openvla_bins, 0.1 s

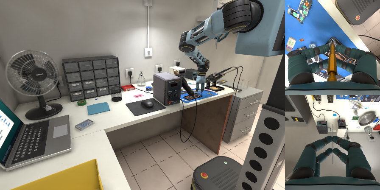R 584 -436 1129, -25 57 79, -89 19 -42, 0, tips 19 -7 130, 19 6 130, -19 9 130, -19 -7 131. L 446 -24 1140, 2 92 38, -33 37 -87, 10, tips 19 13 109, 19 -14 109, -19 -10 107, -19 10 107. Base. Camera 1214, -2 -92 -39

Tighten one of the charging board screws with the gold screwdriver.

128 128 128 128 128 128 0 128 128 128 128 128 128 128 128 128 128 128 128 128 129 125 127 91 112 30 128 127 128 128 128 128 128 126 129 128 129 129 128 128 128
